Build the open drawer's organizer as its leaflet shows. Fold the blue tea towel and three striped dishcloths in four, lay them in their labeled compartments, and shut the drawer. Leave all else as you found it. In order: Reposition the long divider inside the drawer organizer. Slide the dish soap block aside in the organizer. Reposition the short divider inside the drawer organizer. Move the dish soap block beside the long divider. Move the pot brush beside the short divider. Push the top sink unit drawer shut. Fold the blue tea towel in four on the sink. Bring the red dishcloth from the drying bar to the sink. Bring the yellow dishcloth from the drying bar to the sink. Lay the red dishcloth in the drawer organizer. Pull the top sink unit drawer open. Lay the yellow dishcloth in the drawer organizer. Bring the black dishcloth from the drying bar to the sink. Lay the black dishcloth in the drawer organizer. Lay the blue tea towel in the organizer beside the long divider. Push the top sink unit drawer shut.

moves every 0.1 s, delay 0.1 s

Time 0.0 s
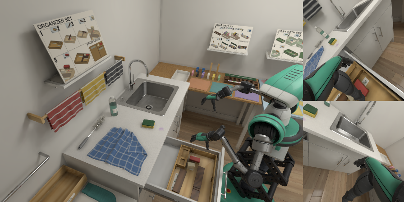C536 R622728539499600500428500570096t515488623i521606624m504606625r487607622l472604602e706701573 L591750459499600501571501430096t515512623i521394624m504394625r487393622l472396602e655753396

hold
B500502501
B499506503
B497511506
B496517509
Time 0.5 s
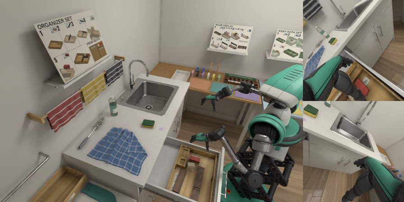C536 R621728538499600499428500569096t515488623i521606624m504606625r487607622l472604602e705701573 L590750458499600500572501430096t515512623i521394624m504394625r487393622l472396602e655753395

B495523511
B493528514
R499500499 B492533517
B491538520
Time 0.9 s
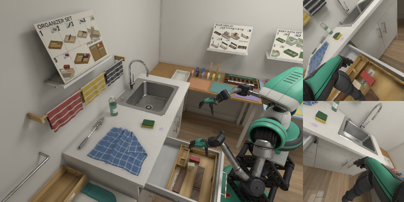C536 R612728523499600499425500566096t515488623i521606624m504606625r487607622l472604602e693701560 L584750441499600500575501433096t515512623i521394624m504394625r487393622l472396602e652753381

B490542521
B489545523
B488548525
B487551526
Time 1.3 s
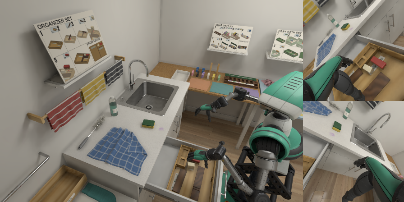C536 R600728502499600499421500562096t515488623i521606624m504606625r487607622l472604602e682701547 L578750419499600500578501438096t515512623i521394624m504394625r487393622l472396602e649753365

B487552527
B487553527
B487553528
B487554527
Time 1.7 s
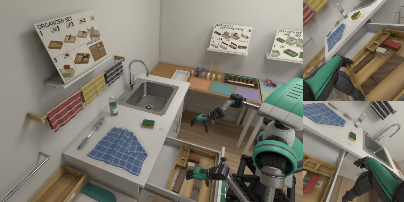C536 R587728472500600499417500555096t515488623i521606624m504606625r487607622l472604602e665701524 L571750388499600501583501444096t515512623i521394624m504394625r487393622l472396602e647753340

B487552527
B487551526
B488548525
B489546523
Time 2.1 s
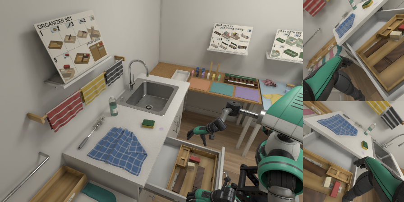C536 R575728438500600500412500548096t515488623i521606624m504606625r487607622l472604602e647701493 L567750353499600501587501452096t515512623i521394624m504394625r487393622l472396602e646753309

B490542521
B491538519
B492533517
B493528515
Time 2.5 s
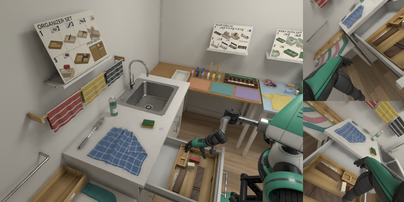C536 R569728417500600500410500543096t515488623i521606624m504606625r487607622l472604602e639701478 L565751331499600501590501456096t515512623i521394624m504394625r487393622l472396602e647753294

B494523512
B496518509
B498512506
B499506503
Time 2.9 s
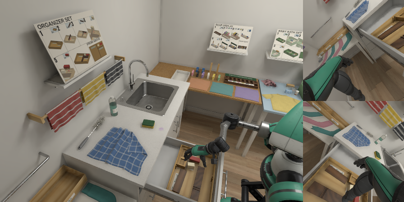C536 R567728404500600500409500540096t515488623i521606624m504606625r487607622l472604602e633701466 L565750318499600501591501459096t515512623i521394624m504394625r487393622l472396602e648753283

hold
hold
hold
hold
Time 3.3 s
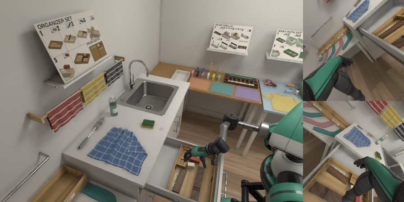C536 R566728404500600499408500540096t515488623i521606624m504606625r487607622l472604602e633701465 L565750318499600500591501459096t515512623i521394624m504394625r487393622l472396602e648753281

hold
hold
hold
hold
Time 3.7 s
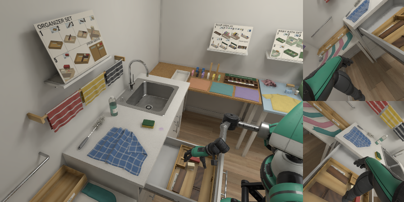C536 R566728403500600499408500540096t515488623i521606624m504606625r487607622l472604602e633701465 L565750317499600500591501459096t515512623i521394624m504394625r487393622l472396602e648753281

Rr500497501
Ri501500500m501500500r500476499l501488505
Ri502500500m502500500r501442481l505457504
Ri502500500r502441455l507438480
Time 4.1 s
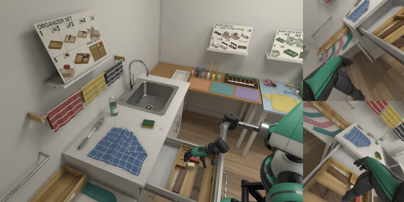C536 R566728403500600499408500540096t515488623i522605624m505606625r487589622l473596606e633701465 L565750317499600500591501459096t515512623i521394624m504394625r487393622l472396602e648753281

Rr503464451l505452456
Rl502481460
Rl500500479
Rr500500497l501500495
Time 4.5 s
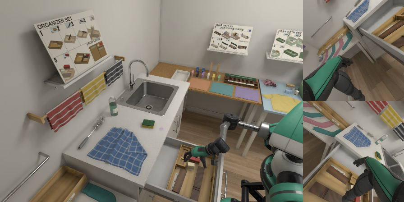C536 R566728403500600499408500540096t515488623i523606624m506606625r490539571l478539564e633701465 L565750318499600500591501459096t515512623i521394624m504394625r487393622l472396602e648753281

Rr500501496l501500495
Rr500501496 Lr500504501
Rl500500498 Li501500500m501500500r500524499l501512505
Li502500500m502500500r501557481l505543504
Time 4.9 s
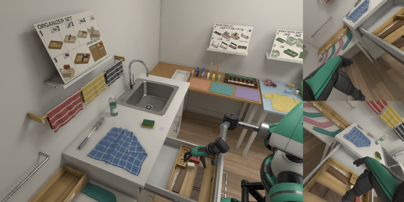C536 R566728403500600499408500540096t515488623i523606624m506606625r490540567l479539560e633701465 L565750318499600500591501459096t515512623i521394624m504394625r487396622l472396603e648753281

Li502500500r502558455l507562480
Lr502536452l505548456
Ll502520459
Lr501501490l500502478
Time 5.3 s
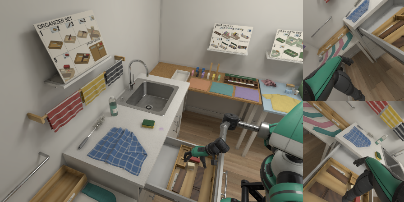C536 R566728403500600499408500540096t515488623i523606624m506606625r490540566l479539560e633701465 L565750318499600500591501459096t515512623i523394624m506394625r489460576l479462574e648753281

Ll501500495
R501500500t500503501i500497501m500497500 L499499501t500496501i500507501m500504500r500499495l501499496
R502503502t500505502i500495502r500500499l500500499 L497498503500501501500t500495501m500505500
R504507504t500501500i500497501m500499500r500501500e503498506 L493496505501502501500t500493501i501509500m500508500
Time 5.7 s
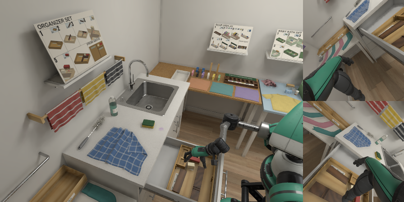C536 R567728404500600499408500540096t515490624i523603625m506604625r490540566l479539560e633701465 L565750318499600500591501459095t515509624i523401625m506397625r490460567l479461560e647753281

R507512507t500504501i500496500m500495500r500501500 L487493509501504502500t500489500m500511500r500500499
R510516509t500509502 L482491514502505503500t500487500i500507500m500512500
R512520510t500502501i501504499m500499500r500499500 L478489517502506505500t500488500i500510500m500512500
R513523512t500503499i501502498m501497500 L475488519503507505500t500488500i500513500m501512500
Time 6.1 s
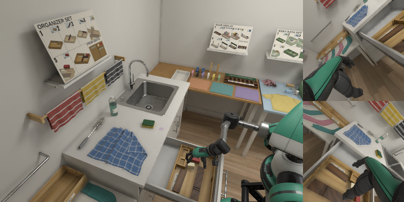C536 R570734406499600499408500540087t515496625i523596627m506600625r490541566l479539559e635702468 L559747323496600503589505454072t515496624i524408625m506409625r490460567l479461560e642752280

R514524513t500501499i501496498m501495500 L474487519503508505500t500487500i500513500m501512500
R514524512t500505499i500491499m500491500 L474487519503508505500t500488500i500513500m500512500
R514523512t500504500i500497500m500495500 L476487521503507506500t500501500i500501500m500501500
R514524513t500505500i500495500m500495500 L479487523504507506500t500490499i499505500m500505499r500500498l500500499
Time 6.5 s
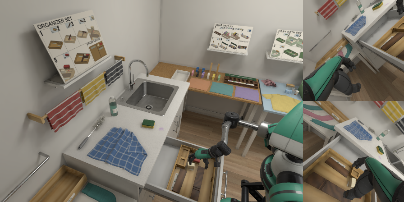C536 R576744411499600499408499540078t515500624i524592625m506593625r490540566l479539559e640706475 L548742331490599507582512445042t515482624i524425625m506424625r490460567l479461560e631748280

R514524512500500499500t500505500i500495500m500495500 L485488525505507507500t500499500i500503500m500504500r500500499l500500501
R514525511t500505500m500495500 L490489527505506507500t500496500l500500501
R512525510m500498500 L496490531506505508500t500493499i500504499m500504499l501500500
R510526508t500511500i500494500m500495499r500501498l500501499 L499490533507505508500t500501500i500500501m500501500l500500499
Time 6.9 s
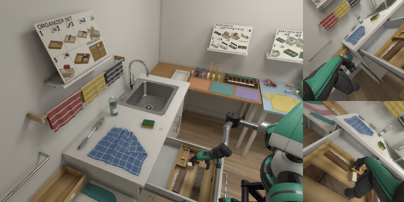C536 R582754416500600500408500540067t515505624i524587625m506588625r490540566l479539559e646711480 L542737342482597515575523438036t515479624i524428625m506428625r490460566l479461560e624747282

R507528507501501500500t500501500i500499500m500499500r500501500l500500501 L501490533507505508500t500501500i500499500m500499500
R506529504t500499500r500500501l500500501 L501491533507505508500i500499501m500499501
R504529504 L501491533507505508500r500500501
R504529503 L501491533507505507500i500501500l501500500
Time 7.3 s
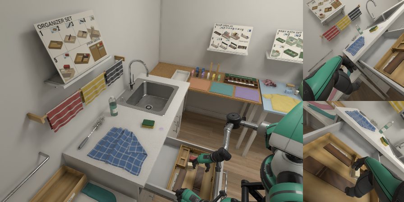C536 R585766418500600500409500541063t515508624i524586625m506586625r490540566l478539560e650715482 L542733357473593526567537436036t515478624i524428626m506428625r490460566l478461559e622750287

R503526502 L501492529506504507500
R503521502 L501493524505504506500
R502514502e505509500 L501495517504503504500
R501509501 L500497510
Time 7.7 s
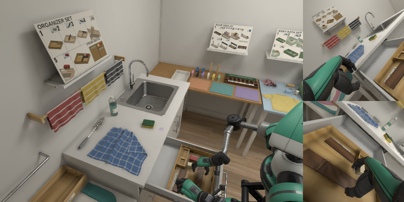C536 R586776419500600500409500541064t515507624i524586625m506587625r490540566l478539560e652719483 L543729369467588535560548436035t515478624i524429626m506428626r490460566l479461559e620752291

R500504500 L500499505501501501500
hold
hold
hold
hold
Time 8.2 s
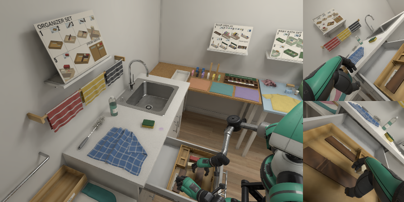C536 R586778419500600500409500541064t515507624i524586625m506587625r490540566l478539560e653721482 L543729371466587537558550436035t515478624i524429626m506428626r490460566l479461559e620753293

hold
R500499500
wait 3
R501501500
R501503500
R500505500
R500506500
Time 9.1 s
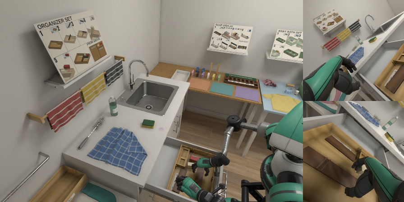C536 R586779419500600500409500541064t515507624i524586625m506587625r490540566l478539560e653721482 L543729371466587537558550436035t515478624i524429626m506428626r490460566l479461559e620753293

R500506500
R500506500
R500506500
R500506500
